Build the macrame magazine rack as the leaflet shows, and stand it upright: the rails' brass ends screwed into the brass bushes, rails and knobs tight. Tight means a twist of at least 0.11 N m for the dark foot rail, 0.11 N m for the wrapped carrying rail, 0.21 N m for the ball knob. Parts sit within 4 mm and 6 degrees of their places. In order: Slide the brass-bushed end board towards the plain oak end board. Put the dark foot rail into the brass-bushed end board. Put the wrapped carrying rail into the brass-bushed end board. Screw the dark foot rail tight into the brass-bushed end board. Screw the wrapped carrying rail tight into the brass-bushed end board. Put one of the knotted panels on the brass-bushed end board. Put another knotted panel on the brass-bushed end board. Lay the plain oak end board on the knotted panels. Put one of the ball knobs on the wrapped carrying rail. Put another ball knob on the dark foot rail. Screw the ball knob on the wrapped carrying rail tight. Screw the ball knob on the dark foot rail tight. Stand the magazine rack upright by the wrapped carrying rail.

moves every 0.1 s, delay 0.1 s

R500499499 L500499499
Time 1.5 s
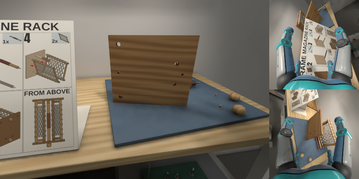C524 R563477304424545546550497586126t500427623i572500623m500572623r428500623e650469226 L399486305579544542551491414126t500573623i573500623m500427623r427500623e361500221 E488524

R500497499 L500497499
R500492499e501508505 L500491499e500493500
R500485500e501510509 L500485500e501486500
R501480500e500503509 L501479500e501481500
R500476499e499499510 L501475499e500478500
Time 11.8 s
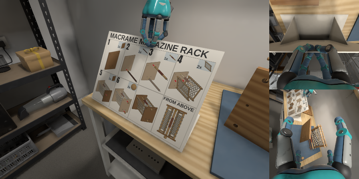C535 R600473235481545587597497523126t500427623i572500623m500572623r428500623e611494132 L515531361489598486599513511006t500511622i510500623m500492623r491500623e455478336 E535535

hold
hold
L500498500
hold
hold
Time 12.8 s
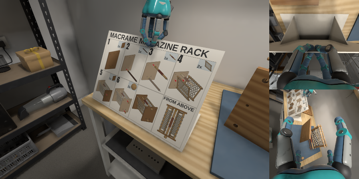C535 R600473235481546587597497523126t500427623i572500623m500572623r428500623e611494132 L515530360489599487599512511006t500511622i510500623m500492623r491500623e454477336 E535535

L497497496
L498497497
hold
L499499499i477499484r521499485
Li477499484r521499485
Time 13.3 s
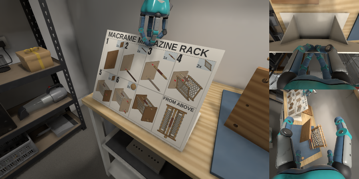C535 R600473235481546587597497523126t500427623i572500623m500572623r428500623e611494132 L514530359489599487599512512005t500510622i510500623m500492623r492500623e452477336 E535535

Li477499484r521499485
L497497497501500499500i477498484r521499485
L493494492502500498500i477498485r521498485
L489490486503500498500i477498485r521498485
L486486482504500498500i477498485r521498485
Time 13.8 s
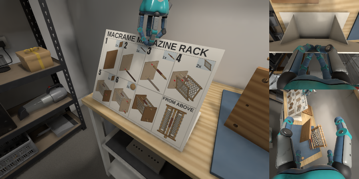C535 R600473235481546587597497523126t500427623i572500623m500572623r428500623e611494132 L512529357490599488599511512005t500510622i510500623m500492623r492500623e449477337 E535535

L485481481504500497500i477498485r521498485e473498502
L486473482503500497500t500485491i475498483m500524483r524498483
L488470484503500498500t500484489i473498479m500526480r526498480e480486501
L489470485502500498500t500483488i471498477m500527478r527498478e483478501
L491475486501500499500i471498477r527498478e486481500
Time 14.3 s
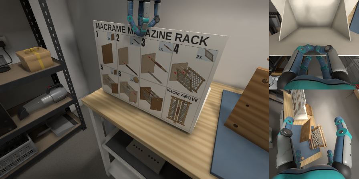C535 R600473235481546587597497523126t500427623i572500623m500572623r428500623e611494132 L505518348495600495599506512002t500508621i508500623m500493622r493500622e437474338 E535535

L493479490501500499500i472498478r526498479e491486500
L495485494i472498477r526498478
Li472498478r526498479
Li472498478r527498478
Li472497478r526497479
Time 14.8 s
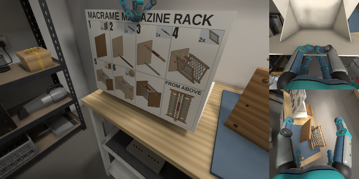C535 R600473235481546587597497523126t500427623i572500623m500572623r428500623e611494132 L502510344496600496599504512002t500508621i508500622m500493622r493500622e432467338 E535535

L500498499i472497478r526497479
Li472497478r527497478
Li472497478r526497479
Li472497478r526497479
L499498498i472497477r527497478
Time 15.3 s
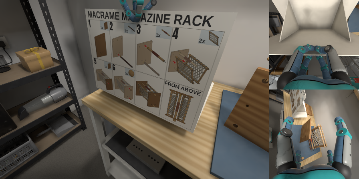C535 R600473235481546587597497523126t500427623i572500623m500572623r428500623e611494132 L502510344496600496599504512002t500508621i508500622m500493622r493500622e432467338 E535535

Lt500484489i472497478r526497479
Li472497478r526497479
Li472497477r526497478
Li472497477r526497479
Li472496478r526496479 B500500505
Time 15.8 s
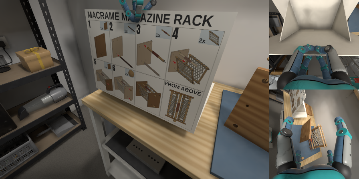C535 R600473235481546587597497523126t500427623i572500623m500572623r428500623e611494132 L502510344496600496599504512002t500508621i508500622m500493622r493500622e432467338 E535535

Li472496478r526496479 B500500512
Li472496478r526496479 B500500523
R499499499 Li472496477r526496478 B500501533
Li472496478r526496479 B500502541
R500499501 L499498501i472496477r526496478 B500503548
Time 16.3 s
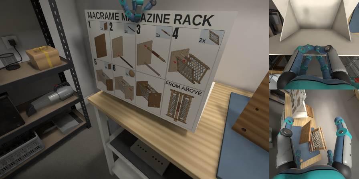C535 R600473235481545587597497523126t500427623i572500623m500572623r428500623e611494132 L502510344496600496599504512002t500508621i508500622m500493622r493500622e432467338 E535535

Li472496478r526496479 B500503556
Li472496478r526496478 B500505563
Li472496477r527496478 B500507567
R499499500 Li472496478r526496479 B500509571
L499498499i472496478r526496479 B500510576
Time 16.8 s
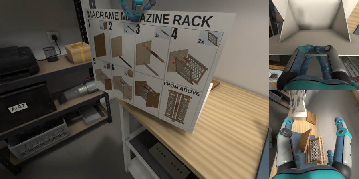C535 R600473236481545587597497523126t500427623i572500623m500572623r428500623e611494132 L502510344496600496599504512002t500508621i508500622m500493622r493500622e432467338 E535535

Li472496478r526496479 B501513580
Li472496478r527496478 B501515581
Li472496478r526496479 B502517581
R500499500 Li472496478r527496478 B503519582
Li472495477m500527477r526496478 B504521578
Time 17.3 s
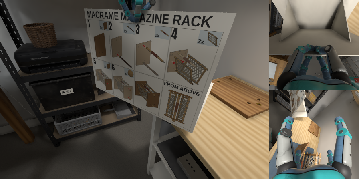C535 R600473236481545587597497523126t500427623i572500623m500572623r428500623e611494132 L501510344496600496599504512002t500508621i508500622m500493622r493500622e432467338 E535535

Lt500485490i472495478m500527478r526495479 B503523570
L500498500i472495478r527495478 B503526563
Li472495478r527495478 B503528560
Li472495478m500527477r526495478 B502530554
Li472495478r527495478 B501532546
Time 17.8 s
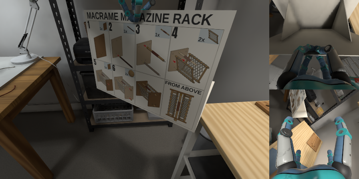C535 R600473236481545587597497523126t500427623i572500623m500572623r428500623e611494133 L501510344496600496599504512002t500508621i508500622m500493622r493500622e432467338 E535535

Li472495478r527495478 B501533544
Li472495478r527495478 B501535538
R499499500 L500499501i472495478r526495479 B500536526
L501498500i472495478r527495478 B499537518
Li472495478r527495478 B499538515
